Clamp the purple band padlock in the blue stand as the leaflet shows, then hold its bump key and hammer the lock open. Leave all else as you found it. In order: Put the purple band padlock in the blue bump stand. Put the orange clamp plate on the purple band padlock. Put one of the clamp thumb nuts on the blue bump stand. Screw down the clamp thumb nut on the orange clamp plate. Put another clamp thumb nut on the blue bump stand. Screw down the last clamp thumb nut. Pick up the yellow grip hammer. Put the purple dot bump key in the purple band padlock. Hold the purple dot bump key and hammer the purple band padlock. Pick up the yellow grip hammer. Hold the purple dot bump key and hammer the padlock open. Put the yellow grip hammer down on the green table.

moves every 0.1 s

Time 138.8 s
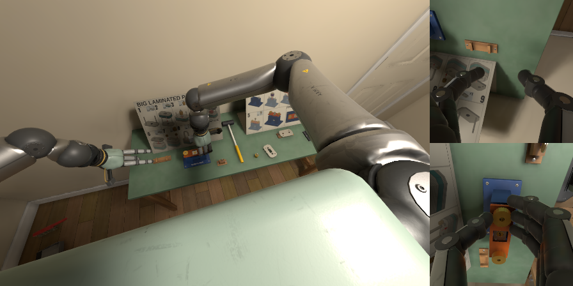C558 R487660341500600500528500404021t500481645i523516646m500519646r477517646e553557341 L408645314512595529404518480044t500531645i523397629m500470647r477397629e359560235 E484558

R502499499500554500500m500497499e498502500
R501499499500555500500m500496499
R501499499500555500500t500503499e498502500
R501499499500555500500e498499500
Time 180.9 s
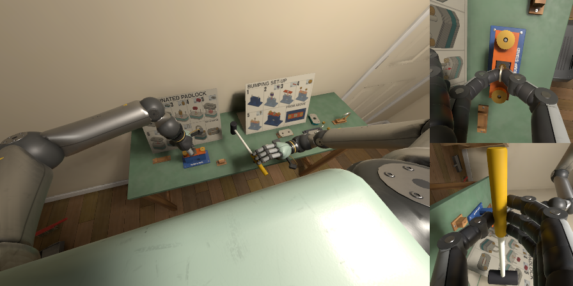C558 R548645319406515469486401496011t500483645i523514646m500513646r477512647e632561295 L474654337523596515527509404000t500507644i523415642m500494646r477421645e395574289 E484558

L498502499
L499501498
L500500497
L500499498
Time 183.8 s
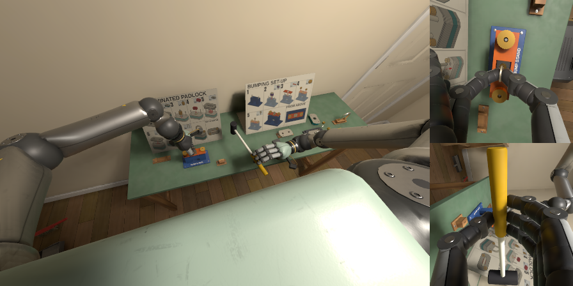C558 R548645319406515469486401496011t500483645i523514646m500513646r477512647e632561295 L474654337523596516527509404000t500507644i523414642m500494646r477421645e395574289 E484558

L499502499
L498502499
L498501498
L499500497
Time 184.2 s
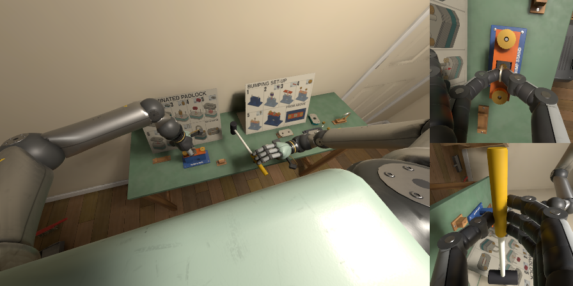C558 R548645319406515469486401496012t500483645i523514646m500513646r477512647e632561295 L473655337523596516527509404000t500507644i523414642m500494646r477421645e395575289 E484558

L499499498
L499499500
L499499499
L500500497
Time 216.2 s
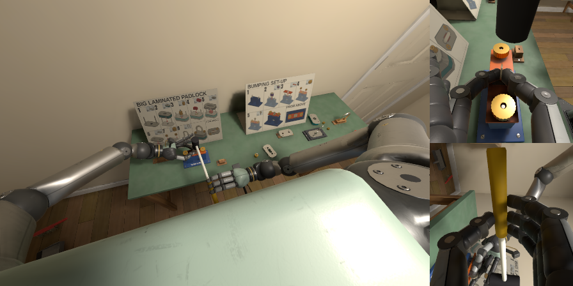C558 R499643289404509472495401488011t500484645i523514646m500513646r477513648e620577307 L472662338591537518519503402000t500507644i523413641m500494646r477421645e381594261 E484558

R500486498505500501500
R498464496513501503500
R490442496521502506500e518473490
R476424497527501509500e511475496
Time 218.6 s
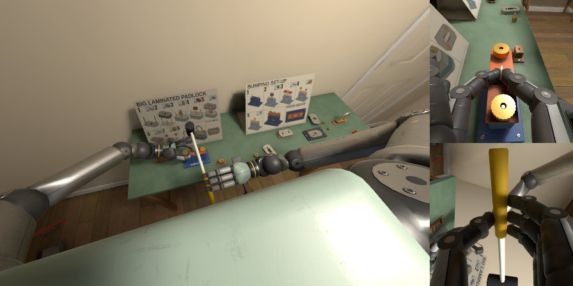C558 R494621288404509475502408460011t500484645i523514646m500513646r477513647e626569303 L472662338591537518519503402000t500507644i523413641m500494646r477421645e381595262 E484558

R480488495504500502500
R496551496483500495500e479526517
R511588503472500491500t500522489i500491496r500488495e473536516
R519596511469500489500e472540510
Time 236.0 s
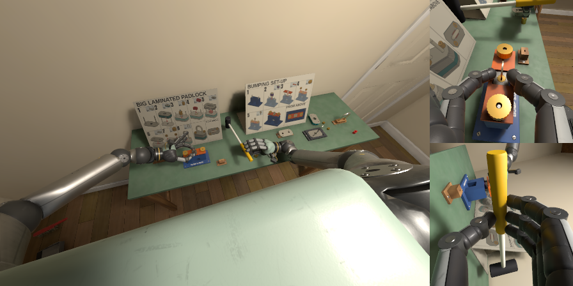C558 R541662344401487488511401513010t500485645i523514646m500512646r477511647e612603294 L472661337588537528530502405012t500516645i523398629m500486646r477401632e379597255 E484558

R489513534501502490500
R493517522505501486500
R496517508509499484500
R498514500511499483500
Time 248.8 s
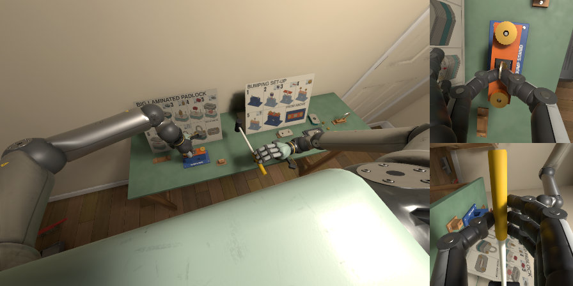C558 R549645320405505469495400500012t500484644i523514646m500513647r477513646e631568294 L472660338522596516526510404000t500506644i523422645m500493646r477422645e394578288 E484558

R500498497
hold
hold
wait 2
L500501498
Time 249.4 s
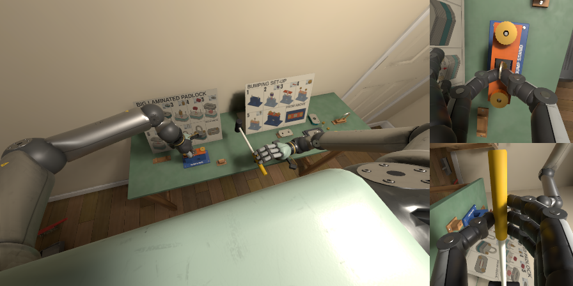C558 R549645319405505468495400500012t500484644i523514647m500513647r477513646e631567294 L472660337522596516526510404000t500506644i523422645m500493646r477422645e394578288 E484558

L500499498
hold
hold
hold
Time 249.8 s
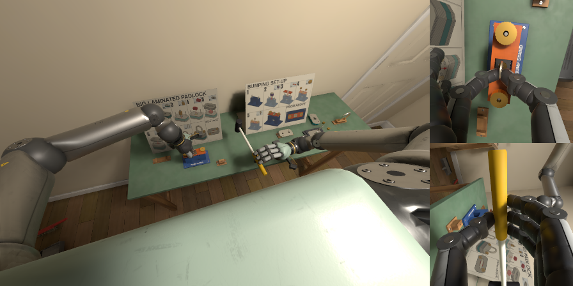C558 R549645319405505468495400500012t500484644i523514647m500513647r477513646e632567293 L472660337522596516526510404000t500506644i523422645m500493646r477422645e394577288 E484558

Lt500490495m500519490
L499499499t500500499m500501500
Lt500501500m500499500
hold
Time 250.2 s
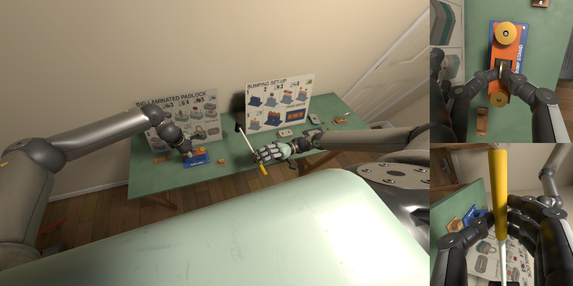C558 R549645319405505468495400500012t500484644i523514647m500513647r477513646e632567294 L472659337522596516526510404000t500508644i523422645m500491647r477422645e394577288 E484558

R499499499501500501500 Lt500501500
Lm500500499
Lt500505500i500498499m500496500r500498499
Lt500507500i500488494m500493500r500487493
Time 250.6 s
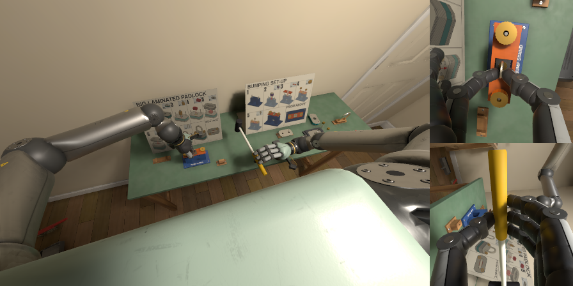C558 R549645319405504469496400500012t500484644i523514647m500513647r477513646e631568294 L472659337522596516526510404004t500511644i523421645m500489647r477421645e394577288 E484558

Ri500486494 Lt500507500i500486492m500495500r500482489
Lt500504500i500486492r500482488
Li500487491r500488491
Lt500501501i500489492r500492494
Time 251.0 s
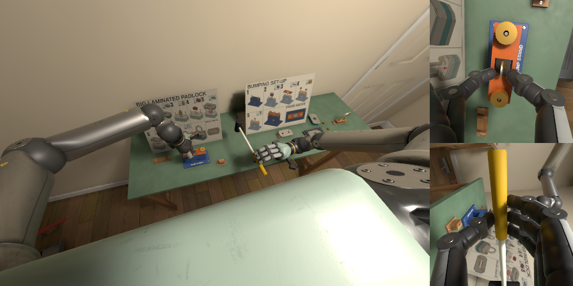C558 R549645319405504468496400500011t500484644i523514646m500513647r477513646e631568294 L472659337522596516526510404012t500516644i523403634m500486646r477401632e394577288 E484558

Li500493494
Lr500498498
L501499499i500499499
L504497499r500499499
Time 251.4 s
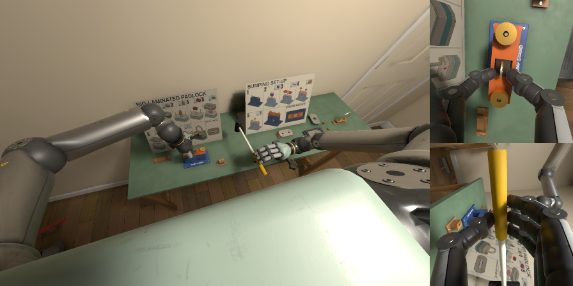C558 R549645319405504469496400500011t500484644i523514646m500513647r477513646e631568294 L473659337522596516526510404012t500516645i523401632m500486646r477400632e394577288 E484558

L505496499r500496496
Li500496497r500496496
hold
Li500498498r500498498
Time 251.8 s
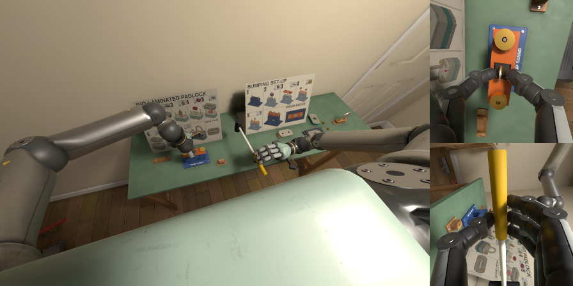C558 R549645319405504469496400500011t500484644i523514646m500513647r477513646e631568294 L474659337522596516526510404013t500516645i523398629m500486646r477400632e395577288 E484558

hold
L499499499
hold
Lt500496500m500503500
Lt500494500m500505500
hold
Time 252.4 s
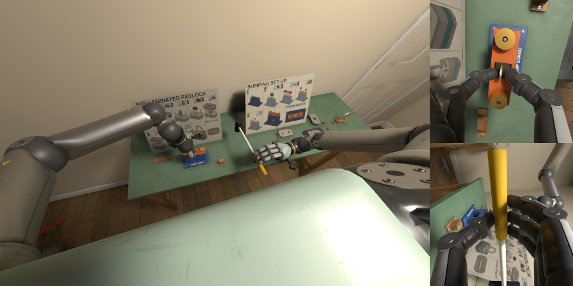C558 R549645319405504469496400500011t500484644i523514646m500513647r477513646e631568294 L474658337522596516526510404008t500514645i523397629m500488647r477400632e395577288 E484558

Lt500494500m500505500
Lt500494500m500505500
Lm500505500
Lt500496498i500501501m500506497
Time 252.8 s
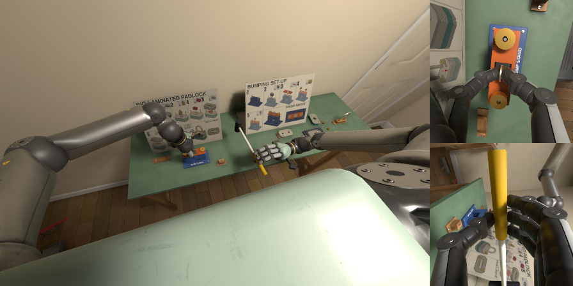C558 R549645319405504469496400500011t500484644i523514646m500513647r477513646e631568294 L474658337522596516526510404000t500508646i523397629m500492647r477400632e395577289 E484558

Lt500488494i500505504m500518490r500500499
Lt500481488i500506505m500529481r500503502
Lt500479487i500506505m500531479r500505504
Lt500479488i500506505m500532480r500505503
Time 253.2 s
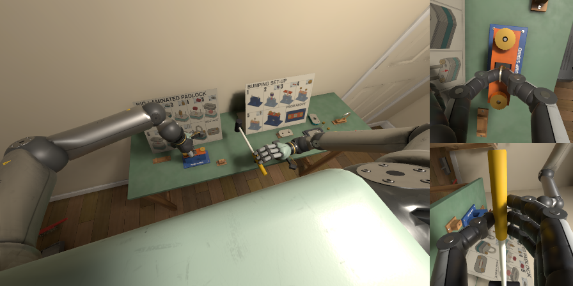C558 R549645319405504469496400500011t500484644i523514646m500513647r477513646e631568294 L474659337522596516526510404000t500506644i523403633m500493646r477406637e395577288 E484558

Li500506505r500503502
Li500507505r500502501
Li500507504
L499497499
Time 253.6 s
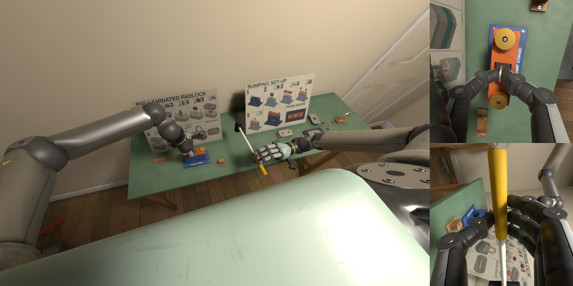C558 R549645319405504468496400500011t500484644i523514646m500513647r477513646e631568294 L474659337522596516526510404000t500506644i523411640m500493646r477414642e395577288 E484558

Li500505503r500497498
L499499498i500507504
L499501498
L499503498
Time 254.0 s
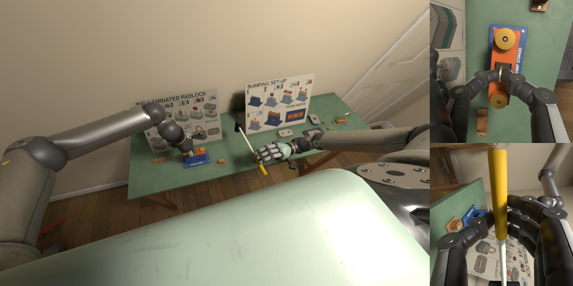C558 R549645319405504469496400500011t500484644i523514646m500513647r477513646e631568294 L474658337522596516526510404000t500506644i523418643m500493646r477415643e395577288 E484558

hold
hold
L499504499
Ri500486493r500491497 L499505499i500502500
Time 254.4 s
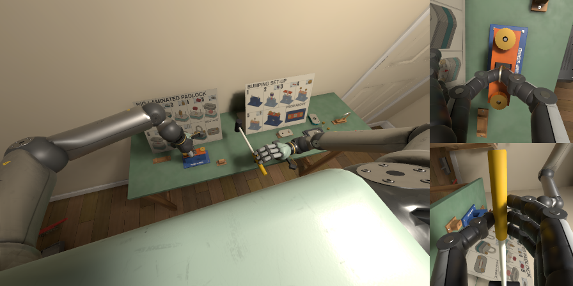C558 R549645319405504469496400500011t500484644i523514646m500513647r477513646e631568294 L474659338522596516526510404000t500506644i523419644m500493646r477415642e395577289 E484558

hold
Li500502501
hold
hold
L498505498
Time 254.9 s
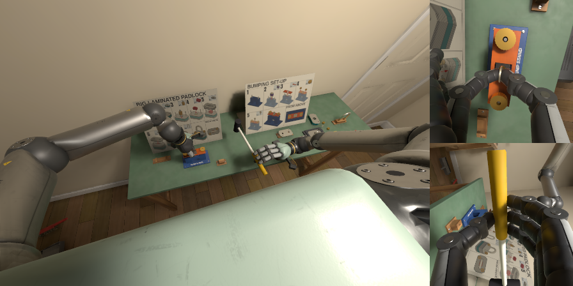C558 R549645320405504469496400500011t500484644i523514646m500513647r477513646e631568294 L474659338522596516526510404000t500506644i523422645m500493646r477415642e395578289 E484558

L498506498
hold
hold
hold
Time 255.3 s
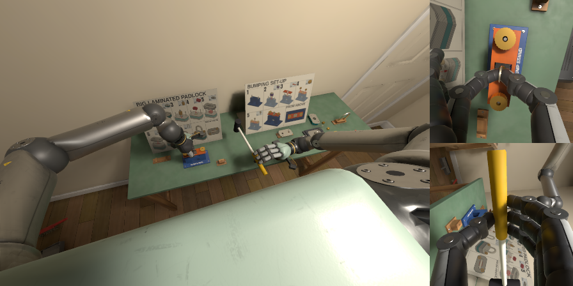C558 R549645320405504469496400500011t500484644i523514646m500513647r477513646e631568294 L473659338522596516526510404000t500506644i523422645m500493646r477415642e395578289 E484558

L499506498
L499506498
hold
hold
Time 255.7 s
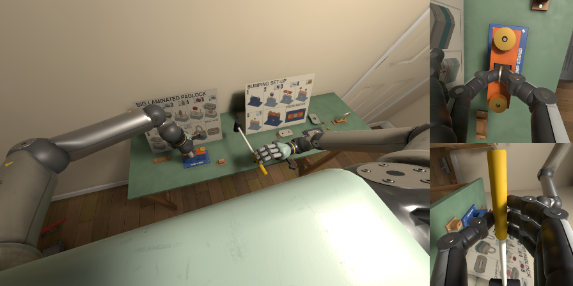C558 R549645320405504469496400500011t500484644i523514646m500513647r477513646e631568294 L474660338522596517526510404000t500506644i523422645m500493646r477415642e395578288 E484558

hold
L498505499
L498506499
hold
L498505498
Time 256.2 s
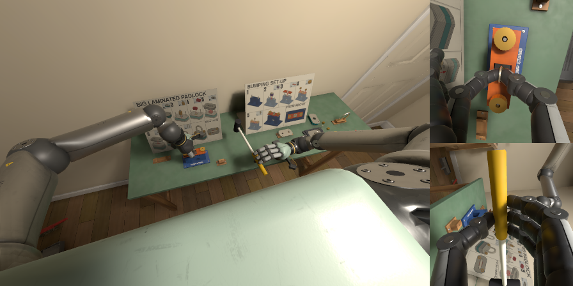C558 R549645320405504469496400500011t500484644i523514646m500513647r477513646e631568294 L474661338522596517526510404000t500506644i523422645m500493646r477414642e395579289 E484558

L498503498
L498500499
hold
hold
Lt500485492m500525485
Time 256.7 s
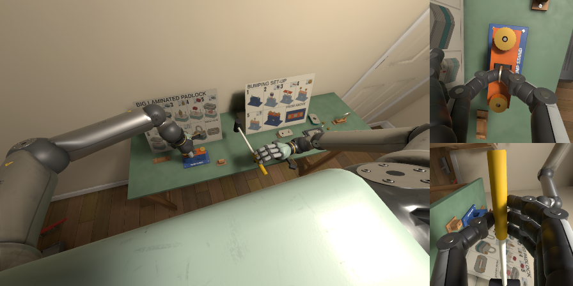C558 R549645319405504468496400500011t500484644i523514646m500513647r477513646e631568294 L473660337522596516526510404000t500506644i523422645m500493646r477414642e395578288 E484558

Lt500495498m500509496r500499499
Lt500501500m500500501r500499500
Lm500499500r500499500
Lt500501500
Lm500500499
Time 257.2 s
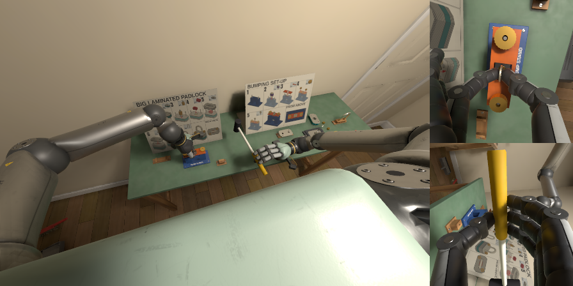C558 R549645319405504469496400500011t500484644i523514646m500513647r477513646e631568294 L473660337522596516526510404000t500508644i523422645m500491647r477415643e395578288 E484558

Lt500504500i500497499m500498500r500498498
Lt500508500i500490495m500494500r500493495
Lt500509500i500486492r500488491
Lt500510501i500487492m500496500r500488492
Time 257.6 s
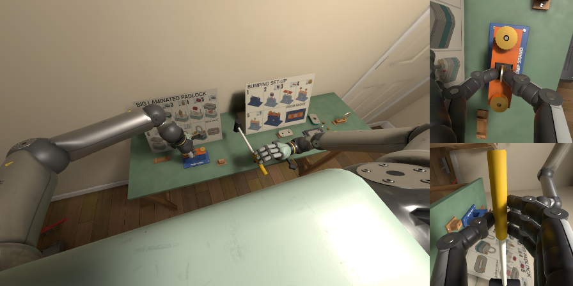C558 R549645319405504469496400500011t500484644i523514646m500513647r477513646e631568294 L473660338522596516526510404005t500511643i523411640m500488646r477412640e395578288 E484558

Lt500510502i500489492m500496501r500485488
L500500497t500510503i500491493r500489491
Ri500487495r500490496 L500500496500500499500t500507502i500491493m500501500r500491492
L500500496500500497500t500501501i500496497m500506498r500495495e495499497
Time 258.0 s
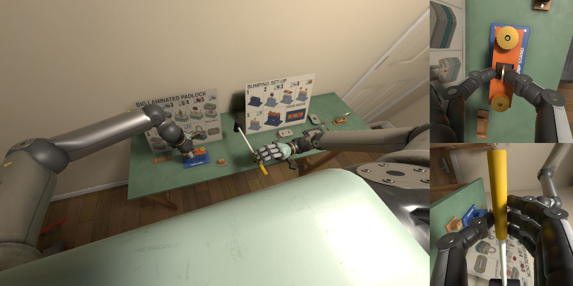C558 R549645319405504469496400500011t500484644i523514646m500513647r477513646e631568293 L473660338523596517527510404009t500513643i523399631m500486646r477403634e395578288 E484558

L500500496501500494500t500497500i500503503m500510496r500499500
L499501496503501489500i500508506r500504503
L497501496504501484500t500505503i500498498m500495502r500496497
L495501497505500480500t500507503m500493503r500494494
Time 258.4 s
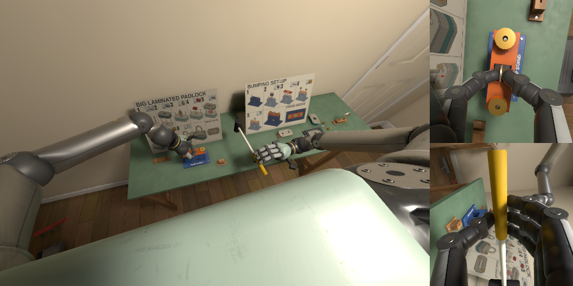C558 R549645319405504469496400500011t500484644i523514646m500513647r477513646e631568293 L473660337540589520528509404003t500511643i523402633m500489645r477402633e387581280 E484558

L495501497506500476500t500508503m500492503
L495502496506500474500t500509503m500497501
L495503496507500473500t500509503
L495504496507500473500t500509504i500499499m500501500r500499500e489517466
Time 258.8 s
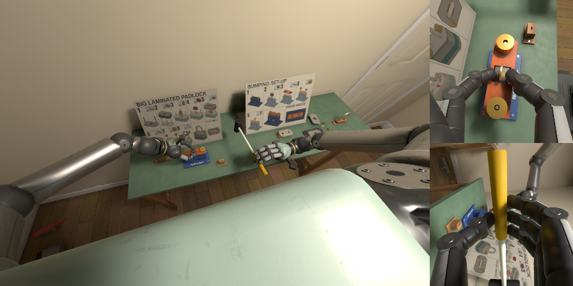C558 R549645319405504469495400500011t500484644i523514646m500513647r477513646e632568294 L472660337570565527531506405013t500515645i523398630m500485647r477398629e378589262 E484558

L495504497507500474500t500508503r500500501
R500499499 L496504498506500478500r500500501
L497502499505500482500t500500499
L497501498504500487500t500496499
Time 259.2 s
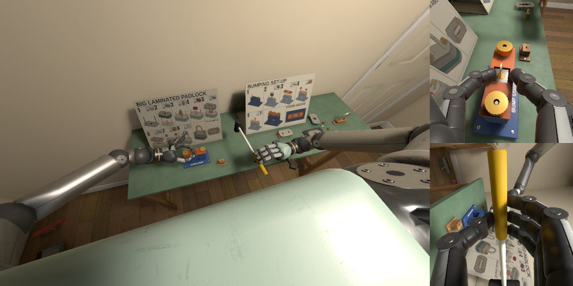C558 R550645319405504469496400500011t500484644i523514646m500513647r477513646e632568294 L471661336586539531532504405017t500521646i523397629m500486647r477399630e377595253 E484558

L498500498503500492500t500495498r500499499
hold
L500499499500500498500
hold
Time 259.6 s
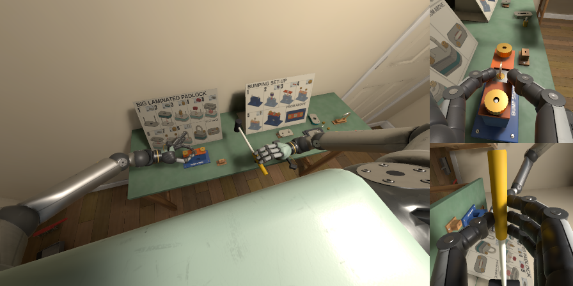C558 R550645319405504469496400500011t500484644i523514646m500513647r477513646e632568294 L471661336589534532532503405013t500517645i523397629m500486647r477399631e378597252 E484558

hold
L500500500
L501500501
hold
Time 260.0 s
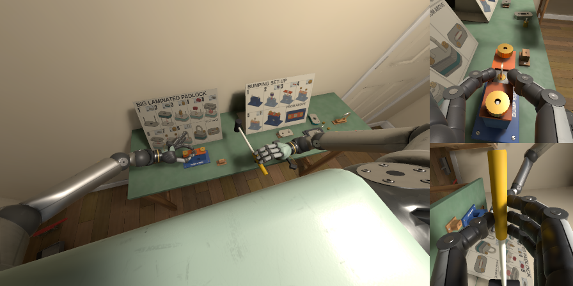C558 R550645319405504469496400500011t500484644i523514646m500513647r477513646e632568294 L472661337589534532533503405013t500517645i523397629m500486647r477399631e378598252 E484558

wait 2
Lt500497500m500504500
Lt500495500m500506500
Lt500495500
Lt500495500m500506500
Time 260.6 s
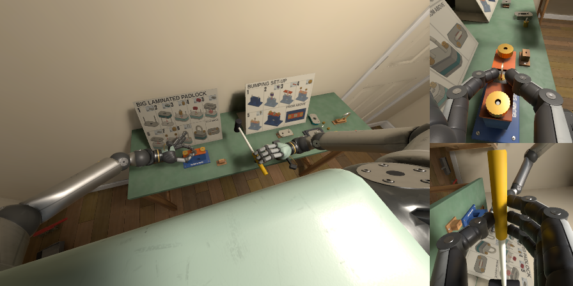C558 R550645319405504469496400500011t500484644i523514646m500513647r477513646e632568294 L472661337589534532533503406005t500513645i523397629m500490647r477399631e378598252 E484558

Lt500495500m500506500
Lt500495500
Lt500499500m500503499
Lt500492496i500503502m500515492r500500499
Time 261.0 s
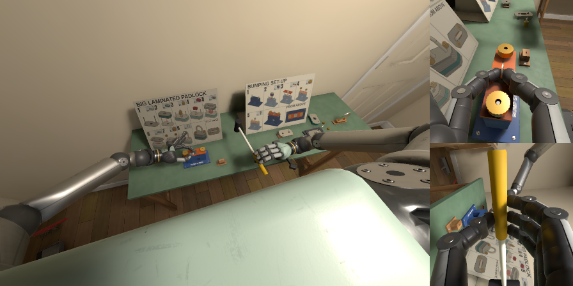C558 R550645319405504469496400500011t500484644i523514646m500513647r477513646e632568294 L472661337589534532533503406000t500510645i523397629m500493648r477399631e378598252 E484558

Lt500484491i500506505m500527484r500503502
Lt500478487i500506505m500533477r500506505
L500499498t500480488i500506505r500506504
Lt500479488i500506505m500533478r500504503
